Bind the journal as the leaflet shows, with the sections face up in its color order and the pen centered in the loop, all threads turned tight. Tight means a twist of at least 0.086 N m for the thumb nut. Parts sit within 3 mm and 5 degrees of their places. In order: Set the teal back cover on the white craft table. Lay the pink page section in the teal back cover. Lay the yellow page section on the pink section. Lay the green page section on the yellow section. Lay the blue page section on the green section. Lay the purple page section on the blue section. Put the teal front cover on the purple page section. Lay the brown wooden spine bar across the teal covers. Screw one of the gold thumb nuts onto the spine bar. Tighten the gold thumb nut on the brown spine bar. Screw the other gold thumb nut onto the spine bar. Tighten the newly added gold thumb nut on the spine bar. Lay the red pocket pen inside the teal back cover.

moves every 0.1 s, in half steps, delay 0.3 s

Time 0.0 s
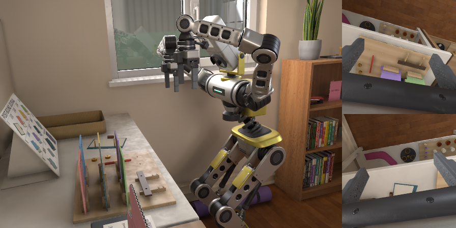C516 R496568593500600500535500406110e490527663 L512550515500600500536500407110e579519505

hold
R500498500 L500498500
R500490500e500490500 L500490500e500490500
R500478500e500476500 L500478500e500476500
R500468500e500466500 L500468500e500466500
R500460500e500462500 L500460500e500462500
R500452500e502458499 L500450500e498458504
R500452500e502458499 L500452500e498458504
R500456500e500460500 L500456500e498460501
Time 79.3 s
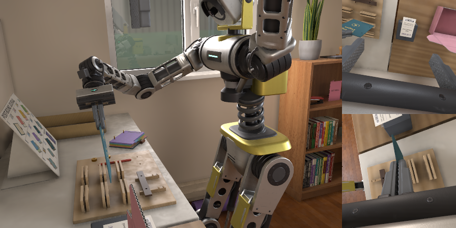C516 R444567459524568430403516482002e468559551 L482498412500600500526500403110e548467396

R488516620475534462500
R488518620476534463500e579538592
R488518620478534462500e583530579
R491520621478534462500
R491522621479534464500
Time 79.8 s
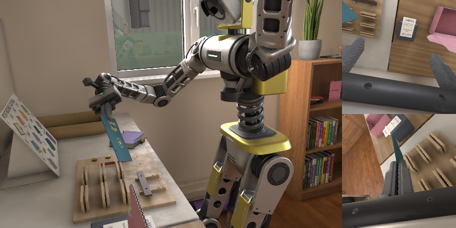C516 R441572492518538409413549503002e487573581 L482498412500600500526500403110e548467396

R491524621480534465500
R492528623480536465500
R492530623478536467500
R495534623478536467500e576506522
R499538623481538467500e574506514
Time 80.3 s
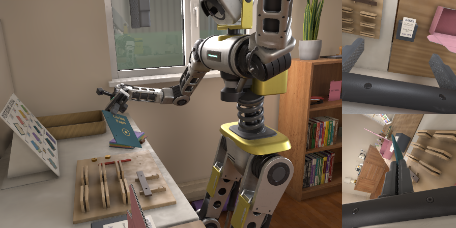C516 R439577526495516401438577515002e511576598 L482498412500600500526500403110e548467396

R501542621482538469500
R502546620480538470500
R507552620480540470500
R510558618481540472500
R513562615481542474500
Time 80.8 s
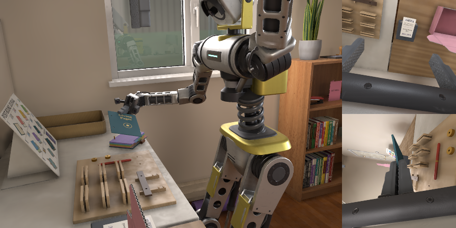C516 R438587559463503407470594515002e530576603 L482498412500600500526500403110e548467396

R516566609481544479500
R518570601482544480500
R517564577486540485500
R512552552490536492500
R506532524495522496500
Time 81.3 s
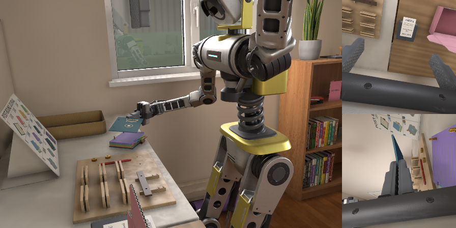C516 R442601588433500425494600506002e540577602 L482498412500600500526500403110e548467396

hold
R500502500
hold
hold
hold
hold
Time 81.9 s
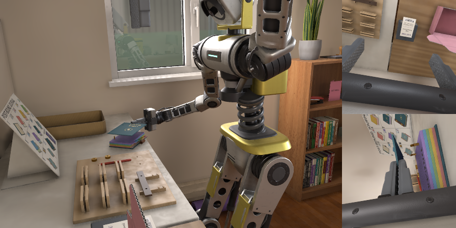C516 R444610597419500441500600501002e545580597 L482498412500600500526500403110e548467396

R500510500
R500520500497500499500
R500522500
R500520500
R501514502
R500510500
R500506500
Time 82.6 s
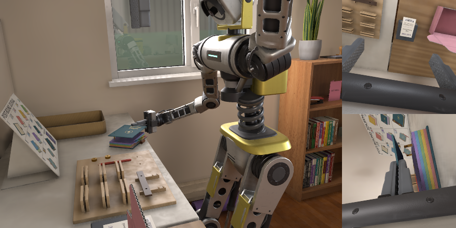C516 R444614597419500441500600499002e542582596 L482498412500600500526500403110e548467396

R500506500
R500508500
R500508500
hold
hold
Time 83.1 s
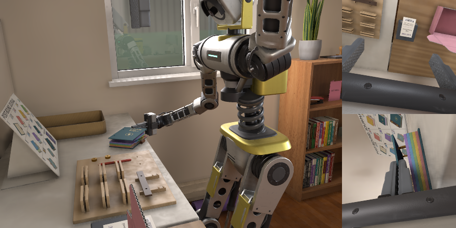C516 R444617597419500441500600499002e541582595 L482498412500600500526500403110e548467396

R500500500
hold
R500500500502500499500
R500496500506500498500
R500492500512500497511
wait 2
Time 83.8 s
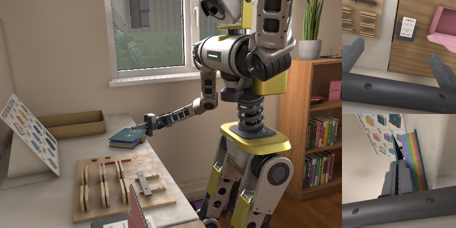C516 R444618597419501441501600501002e542582595 L482498412500600500526500403110e548467396

hold
hold
hold
R501500502508502483500
R505498504515502469500
R520498513514500474500
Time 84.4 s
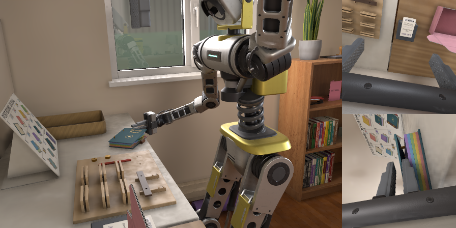C516 R444617597419504441502600505012e543581596 L482498412500600500526500403110e548467396

R533496524508500487500
R539488530
R537472528
R524444515497498499500
R508422495497494499529e525470517
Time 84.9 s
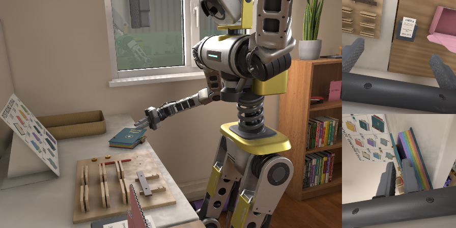C516 R450615602421524443519597514013e552572603 L482498412500600500526500403110e548467396

R492434451498480504500e501482516
R483456408496464505500e472494516
R481474383499456506500e456498517
R483484375505454504500e450496518
R488490372511454502500
